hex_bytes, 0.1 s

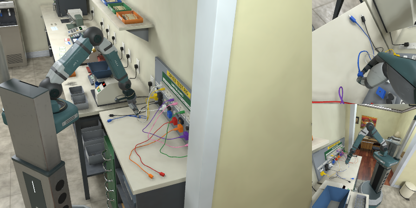R -107 1072 1730, 46 80 -39, -9 47 88, 2, tips 16 35 124, 16 59 125, 7 45 63. Base. Camera 2007, 0 50 87, 100 0 0

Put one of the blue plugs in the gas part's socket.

71382C86280671276DFFF800800800800800800800800800800800800
